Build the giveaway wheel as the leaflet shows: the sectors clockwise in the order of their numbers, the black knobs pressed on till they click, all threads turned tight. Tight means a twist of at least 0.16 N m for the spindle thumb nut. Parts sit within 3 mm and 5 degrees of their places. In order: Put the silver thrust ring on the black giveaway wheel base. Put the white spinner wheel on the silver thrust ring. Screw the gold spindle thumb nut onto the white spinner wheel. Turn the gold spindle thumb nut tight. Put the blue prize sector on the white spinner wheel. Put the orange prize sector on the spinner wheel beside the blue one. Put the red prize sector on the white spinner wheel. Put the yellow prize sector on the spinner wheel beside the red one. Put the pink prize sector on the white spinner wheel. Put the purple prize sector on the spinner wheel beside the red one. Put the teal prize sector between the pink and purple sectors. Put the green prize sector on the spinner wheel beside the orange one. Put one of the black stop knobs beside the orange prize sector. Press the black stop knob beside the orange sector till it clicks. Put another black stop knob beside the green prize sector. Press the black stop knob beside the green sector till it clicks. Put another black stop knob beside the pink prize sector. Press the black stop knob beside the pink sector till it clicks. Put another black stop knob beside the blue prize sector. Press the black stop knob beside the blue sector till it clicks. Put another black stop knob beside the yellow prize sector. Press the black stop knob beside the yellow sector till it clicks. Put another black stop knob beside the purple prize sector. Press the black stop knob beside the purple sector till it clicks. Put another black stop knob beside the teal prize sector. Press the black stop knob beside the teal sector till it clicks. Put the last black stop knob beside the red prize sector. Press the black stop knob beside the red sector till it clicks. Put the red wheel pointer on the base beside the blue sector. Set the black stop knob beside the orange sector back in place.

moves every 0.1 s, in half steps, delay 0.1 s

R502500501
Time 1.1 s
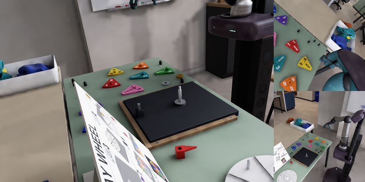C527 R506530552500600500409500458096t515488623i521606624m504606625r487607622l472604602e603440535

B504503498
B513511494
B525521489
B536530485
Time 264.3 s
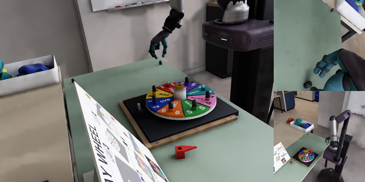C527 R519598550500600500401500484026t515526625i524567625m507568625r490540566l479539559e545462534

R504518499
R507536498t500505500i499495500m500496500
R507546498498500499500
R505542497t500505500i500495500m500496500
R502528499t500505500i500495500m500495500
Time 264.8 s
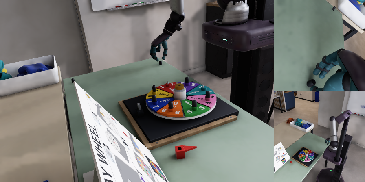C527 R520603550500600500401500484018t515530625i523563625m507564625r490540566l479539559e541468537

Rt500505500i500495500
Rt500505500i500495500m500495500
Rt500505500i500495500m500495500
Rt500501500i500499500m499500500
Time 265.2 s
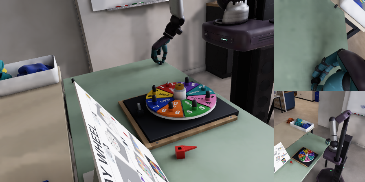C527 R520606550500600499401500483009t515535625i524558626m507559625r490540566l479539559e540469538

Rt501506498i499497499m499499499
Rt501512496i499495498m499496498r500500498l500501498
Rt502514495i499493497m500494497r500500497l501500497
Rt501509497i499495498m500496498r500500497l501500497
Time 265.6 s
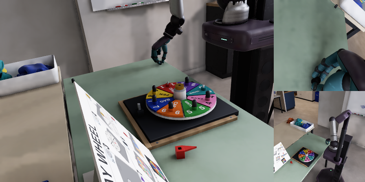C527 R520606550500600500401500483007t515536624i524557626m506559625r490540564l479539558e540469538

Rr500500497l501501497
R500484500r500500497l500500497
R500454500r500500497l500500498
R493424488t501509497r500501497l500500498
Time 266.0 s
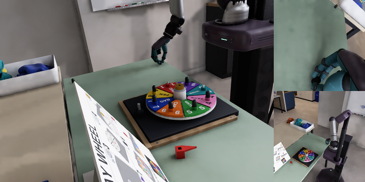C527 R520604550500600499401500483007t515536624i524557625m506559625r490540560l479539554e541468537

R481408465502502501500i499495498r500501497l500501498
R462414435500504500500
R443436409500506500500t501510497r500501498l500501499
R434460390500508500500i498494498m500496498l500501499
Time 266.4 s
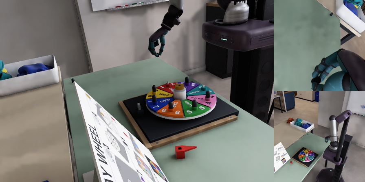C527 R515590542500600500401500485007t515536624i524557625m506559625r490541557l479540552e550455525

R431476376500508500500r500501499
R439482370500508500500r499502499l500501499
R449484365500508500500
R463486361500506500500e504488389
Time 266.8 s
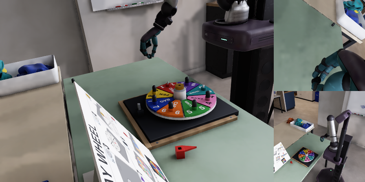C527 R504587522500600500401500490007t515536624i523558625m506559625r490543556l478542551e552452511

R476486358500508500500
R486486365
R498488381500506500500
R507490396499506502500t501511496m500495498
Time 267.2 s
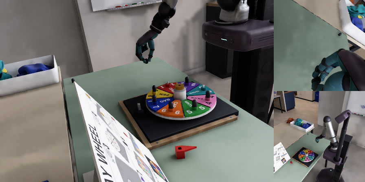C527 R501585500500600500400500493007t515536624i523558625m506559625r490543556l478542551e554450492

R512492406t501512496i499493497
R517492409500506500500
R521490412
R525490411500504500500
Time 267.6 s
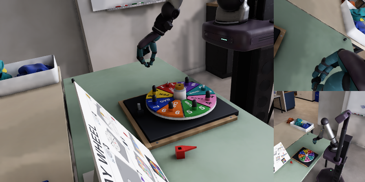C527 R503584485500600500400500497006t515537624i524557625m506559625r490543556l478542551e561451475

R534488408499504502500
R542488404499506502500
R554488399499506502500
R565488394500506500500
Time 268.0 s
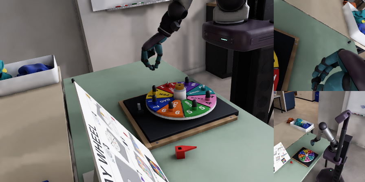C527 R509582469500600500400500500006t515537624i524557625m506559625r490543556l478542551e578454457

R580488394500506500500
R592486397500506500500
R606486405500508500500
R616486414500508500500
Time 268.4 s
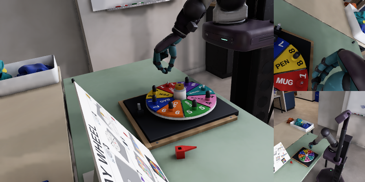C527 R523580453500600500400500504006t515537624i524557625m506559625r490543556l478542551e603458449

R623490425500508500500e632500540
R627498432500508500500e608496551
R614516443e575502536
R589538457498504499500e547518503
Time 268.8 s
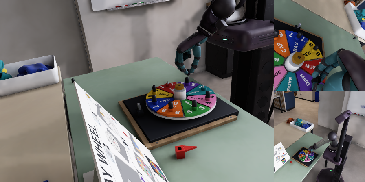C527 R543580441499600500400499508006t515537624i524557625m506559625r490543556l478542551e623458456

R558544473e524524480
R529534485e510518480
R512516495e501508490
Re497502497
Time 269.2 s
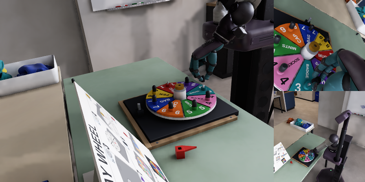C527 R550586437499600500400499509006t515537624i524557625m506559625r490543556l478542551e626462453

hold
hold
R499500502500502500500
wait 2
R502500501500500500500
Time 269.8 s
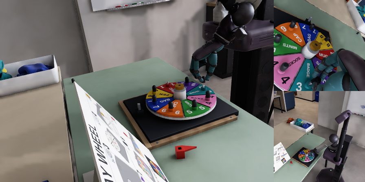C527 R550586437500600500400500510006t515537624i524557625m506559625r490543556l478542551e626462453

R502506499
R502516501t500511496i498493498
R502524501e498518477
R501526502
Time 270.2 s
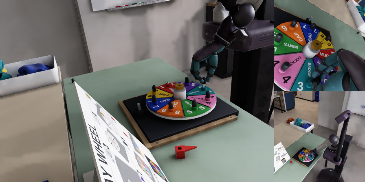C527 R551588437500600500400500510007t514536624i523557625m506559625r490543556l478542551e626463451

R501520502
hold
hold
hold
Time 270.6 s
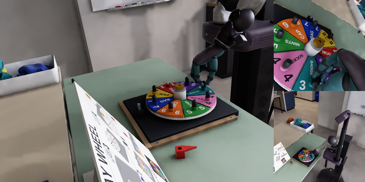C527 R551590437500600500400500510007t514536624i523557625m506559625r490543556l478542551e626465449

R499500502
hold
Rt500509497i499495498m500496498
Rt500503499i500498499m500499499
R499498502t500499500i500501500m500501500
